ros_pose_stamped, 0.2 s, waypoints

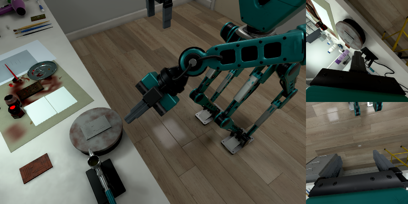R 449 -148 909, 0 0 -100, 0 100 0, 94. L 725 148 851, 75 -17 -64, -22 84 -49, 0. Camera 822 443 1265, -31 -57 -76, -85 53 -4
right_pose: {position: {x: 0.4489, y: -0.1475, z: 0.9089}, orientation: {x: 0.001, y: 1.000, z: 0.000, w: 0.000}}
right_gripper: {position: 0.0940}
left_pose: {position: {x: 0.7250, y: 0.1479, z: 0.8511}, orientation: {x: -0.207, y: 0.880, z: -0.189, w: 0.383}}
left_gripper: {position: 0.0000}

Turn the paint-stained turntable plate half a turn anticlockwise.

right_pose: {position: {x: 0.4489, y: -0.1476, z: 0.9086}, orientation: {x: 0.001, y: 1.000, z: 0.000, w: 0.000}}
left_pose: {position: {x: 0.7582, y: 0.1409, z: 0.8299}, orientation: {x: -0.229, y: 0.847, z: -0.211, w: 0.431}}
